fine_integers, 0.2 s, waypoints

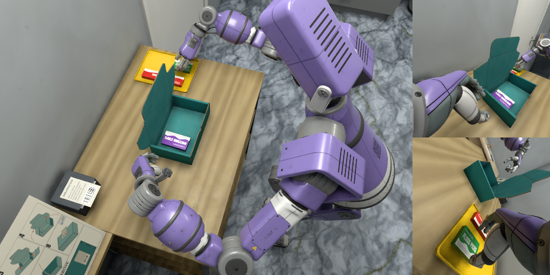R 614 -298 910, 50 0 -86, 0 100 1, 61, tips 16 9 125, 24 85 125, 7 85 126, -10 40 66. L 506 215 1021, -24 -52 -82, -91 42 0, 34, tips 15 -22 125, 24 -71 126, 6 -71 125, -10 -40 66. Base. Camera 225 572 1994, 15 -45 -88, -96 -29 -2
61373,-29842,91050,59,26145,85,6141,1559,901,12459,2352,8538,12543,655,8545,12560,-994,3996,6578,50552,21487,102069,13962,-21792,4407,3395,1451,-2242,12451,2361,-7130,12581,646,-7146,12506,-1022,-4014,6617,0,0,0

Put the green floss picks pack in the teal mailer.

61655,-29864,89350,59,26141,68,6119,1459,801,12459,2352,8638,12543,655,8645,12560,-997,4019,6558,50538,21487,102076,13959,-21793,4408,3375,1466,-2321,12454,2361,-7076,12577,642,-7198,12503,-1022,-4008,6691,9,1,0
